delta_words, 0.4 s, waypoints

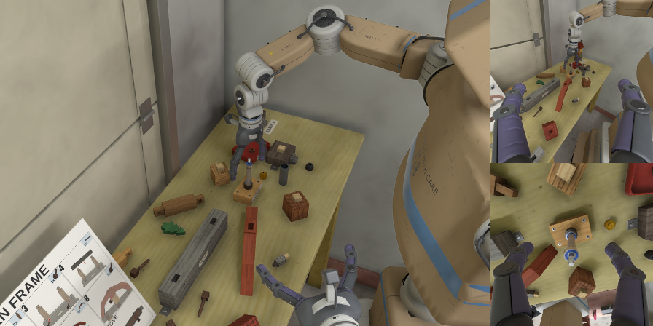R 35 921 1074, 0 100 0, 67 0 74, 103, tips 0 -63 149, 0 57 150. L 117 647 516, -17 22 96, 97 -12 20, 126, tips 0 75 146, 0 -74 147. Base. Camera 1035, 2 65 76, 100 -3 0

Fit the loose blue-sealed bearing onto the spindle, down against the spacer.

R right 1 up 1 away 1 open 23t500492497i500512497 L right 1 tipaway 0 B500500500
